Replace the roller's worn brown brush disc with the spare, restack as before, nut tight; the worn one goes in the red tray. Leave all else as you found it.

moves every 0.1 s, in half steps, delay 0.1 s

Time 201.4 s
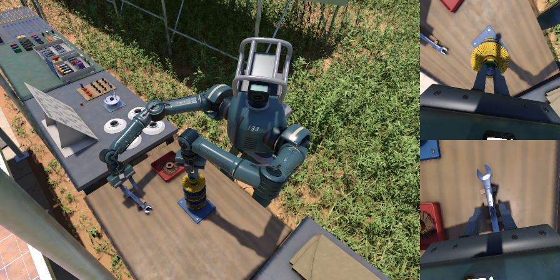C546 R403746405529593476436500423038e430681478 L478703396500600500596500471016e541655357

L503500499499608502500
L503500499499608502500
L503500499500610500500
L503500499500610500500e497514498
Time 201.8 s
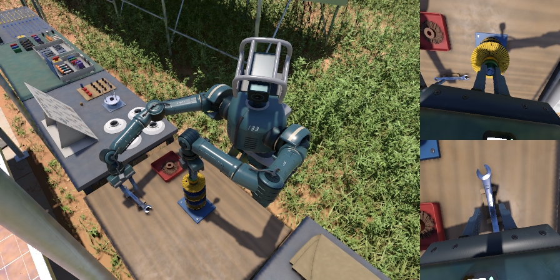C546 R403746405529593476436500423038e430681478 L478703397500600501536500407016e540661355

L503500499499608502500
L503500499499602502510
L503500499500564500508
L501500498500524500500
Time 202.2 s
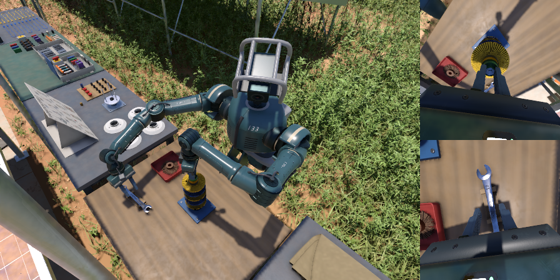C546 R403746405529593476436500423038e430681478 L478703396500600501473501404022e539663355

hold
L500500500498492499500
L500500500498454499500
L499500502501414498500
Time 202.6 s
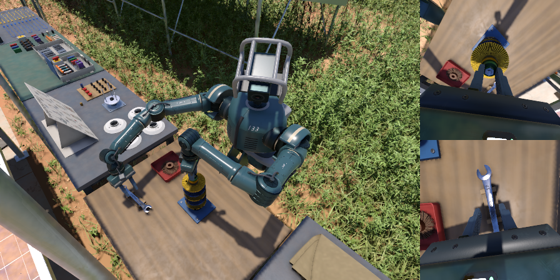C546 R403746405529593476436500423038e430681478 L478703396500600500475500403024e539663355

L499500502501396498500
L500500500501392498500e508478502
L500500500500390500500
L500500500500390500500
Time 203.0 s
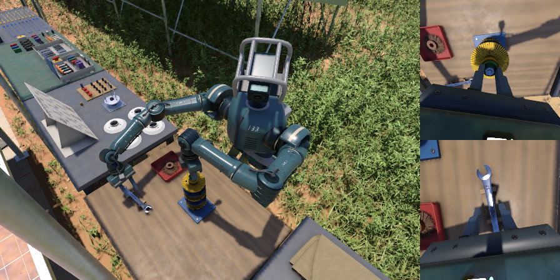C546 R403746405529593476436500423038e430681478 L478703396501600500548500412024e540660356

L500500500501392498500
L500500500501390498500
L500498500501392498500e509476505
L500500500501392498500
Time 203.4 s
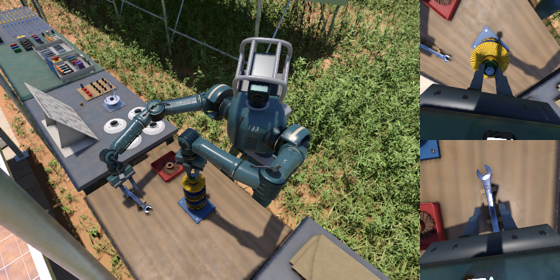C546 R403746405529593476436500423038e430681478 L478704396501600500597499475024e541656356

L500500500500392500500
L500500500500392500500
L502500501501390498500
L500500500501390498500e508472511
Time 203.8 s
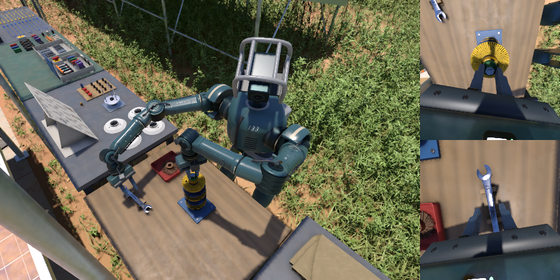C546 R403746405529593476436500423038e430681478 L478703396500600500580499560024e543651358

L499500502501390498500
L499498502500392500500
L500500500500392500500
L500500500501392498500
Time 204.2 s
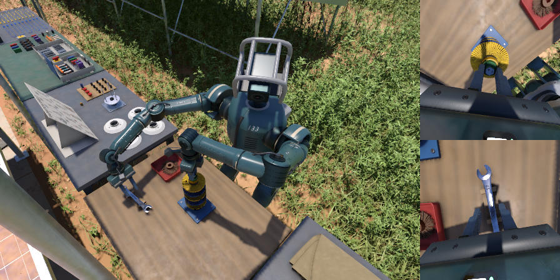C546 R403746405529593476436500423038e430681478 L478703397500600500521500598024e544646360

L500500500501392498500e506470517
L500500500501390498500
L500500500501392498500
L500500500501392498500
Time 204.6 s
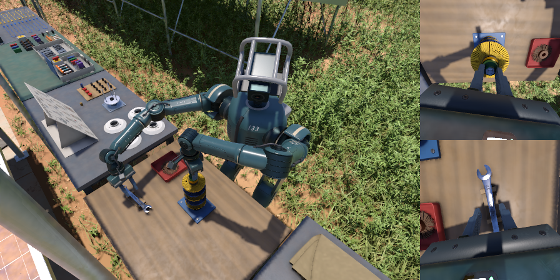C546 R403746405529593476436500423038e430681478 L478704396500600501437500577024e546639364

L500500500501390498500
L500500500501390498500e507468529
L500500500501392498500
L500498500498400499500
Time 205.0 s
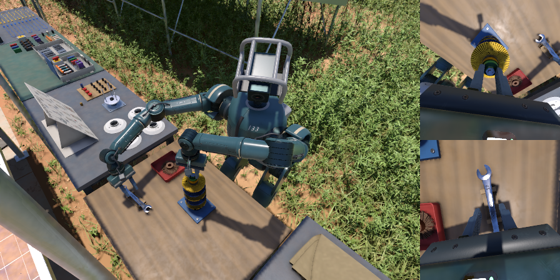C546 R403746405529593476436500423038e430681478 L478704396500600501401500517024e547634368

L500500500498438499500
L500500500500476500500
hold
L500500500500500500486
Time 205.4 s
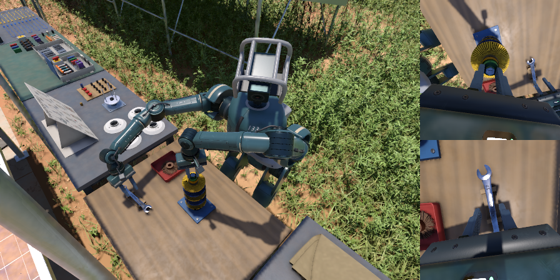C546 R403746405529593476436500423038e430681478 L478703396500600500402500479024e547630372

hold
hold
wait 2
L500500500501502498493
hold
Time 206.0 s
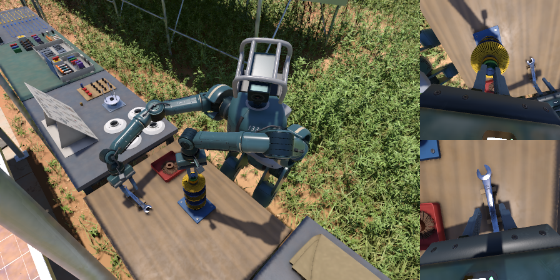C546 R403746405529593476436500423038e430681478 L478703396500600500402500479017e547630372

L500500500500500500500
hold
hold
R502508497 L500500500500544500500
R506516494 L500500500499588502500
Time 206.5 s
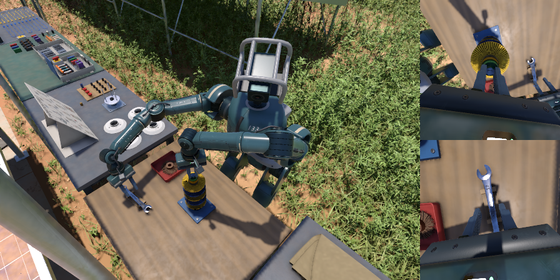C546 R403746405529593476436500423038e430681478 L478703396501600500402501483016e547630372

R513530489 L500500500501604503500
R518540485 L500500500501604503500
R519548483 L500500500499606502500e497526477
R516544484 L500500500499606502500
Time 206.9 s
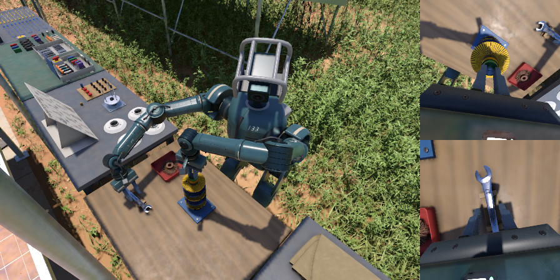C546 R406753402529593476436500423038e431684477 L478703396501600500417500556016e546637366

R514534487 L500500500501606503500
R509522491500500500462 L500500500501606503500
R505510496 L500500500501606503500e497522485
L500500500499606502500
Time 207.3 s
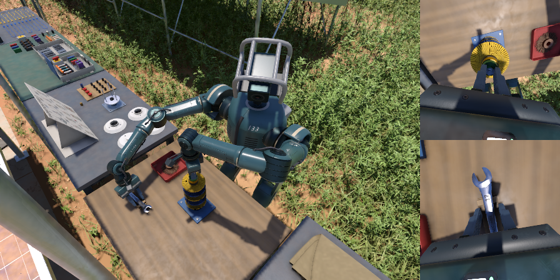C546 R408760400529593476436500423028e432688474 L478704396500600500490500600016e545644362

L500500500499606502500
L500500500499608502500
L500500500499606502500
L500500500499606502500e496520491
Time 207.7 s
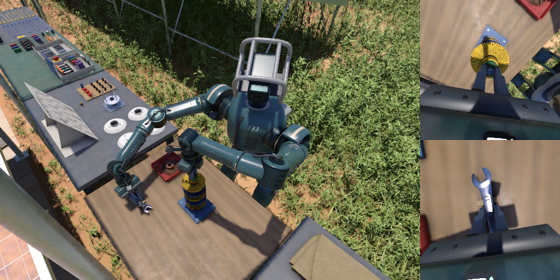C546 R408760400529593476436500423018e432688474 L478704396500600500556500583016e543648359

L501500498500606500500
L501500498500606500500
R500500500 L501500498499606502500
L501500498499608502500e497518494
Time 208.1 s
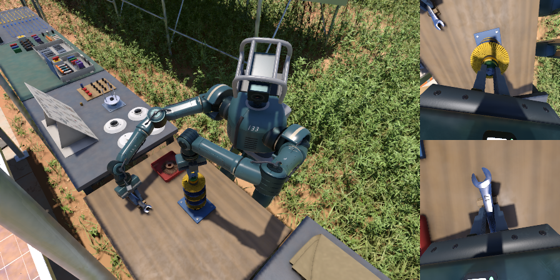C546 R408760400529593476436500423018e432688474 L478704397501600500598499520016e542653358

L501500498499608502500
L501500498499608502500
L501500498499608502500
L501500498500606500500e495516497
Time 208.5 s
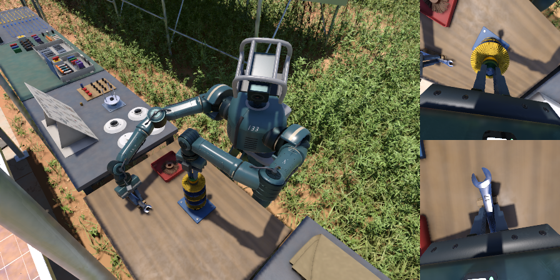C546 R408760400529593476436500423018e432688474 L478704397500600500583500444016e541657356

L501500498500608500500
L501500498499600502500
L503500499499566502500
L503500499500526500514
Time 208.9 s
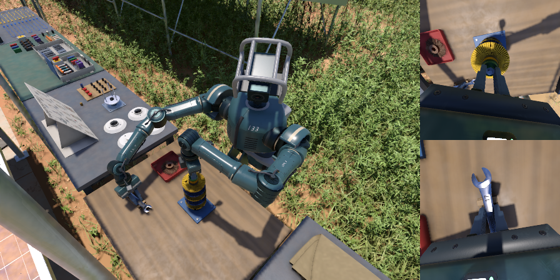C546 R408760400529593476436500423018e432688474 L478704397500600501524501403017e540662355

hold
L500500500500502500500
hold
hold
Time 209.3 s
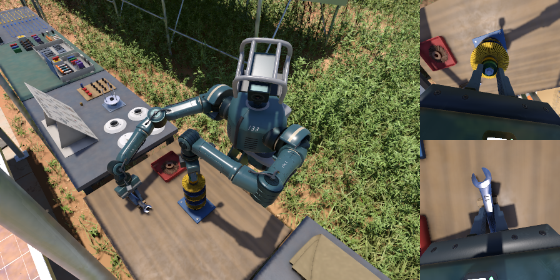C546 R408760400529593476436500423018e432688474 L478704396500600501521501402031e540662355

hold
R500488500 L500488500
R500472500 L503474499
R505446498500498500500 L509460496500498500500
R515426497500492500500e498454508 L519454486500494500500
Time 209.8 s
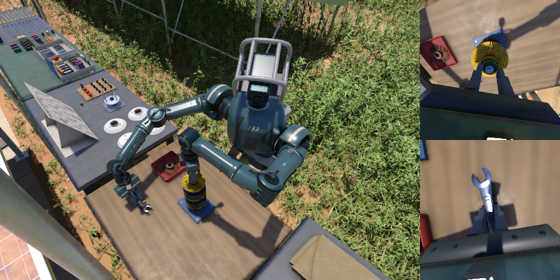C546 R408757400529593476436500423018e431687475 L478701396500600501521501402031e540661356

R534418489500480500500 L540464470500490500500e546468482
R552420485500470500500 L560482453500484500500e572468469
R561424481500464500500 L576492442500480500500e589482460
R563426482500462500500 L584496435498478499500e594500459
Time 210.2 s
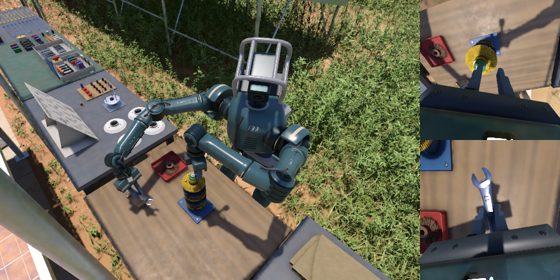C546 R415741398532593480447500415018e431677475 L486694390500600501528501404031e549655352

R563428482501462498500 L587494434498478499500e596508464
R563428482501462498500 L587494434501478498500e597514469
R561426481500462500500 L587494434501476498500e599518475
R561428481500464500500 L585496433498476499500e597518483
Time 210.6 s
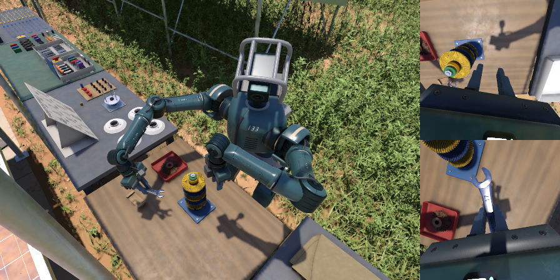C546 R428725394536593490473500404018e434670471 L504693376500600500543500410031e570656344

R561428481500464500500 L584496435498478499500e597520490
R560428483500464500500 L584496435500478500500e593524497
R560428483500462500500 L580496439501480498500e586524502
R559432485500464500500 L569496447499482497500
